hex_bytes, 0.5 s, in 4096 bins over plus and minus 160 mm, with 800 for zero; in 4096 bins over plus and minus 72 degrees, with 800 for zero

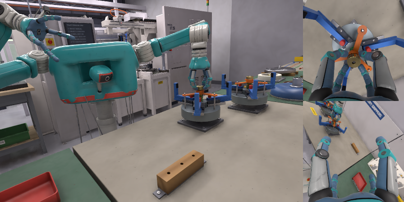R -322 -69 622, 86 46 -23, -33 15 -93, 126, tips 0 -73 123, 72 0 123, 0 72 123, -72 0 123. L 197 159 733, 1 100 1, 75 -1 66, 38, tips 0 26 123, 26 0 123, 0 -26 123, -26 0 123. Base. Camera 330, -2 27 96, 100 9 0

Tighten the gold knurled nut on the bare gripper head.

8008008008008008000008008008008008008008008008008008008007FC8097F97FE801867CEB8007888007AF80080180085280084A800801800800800
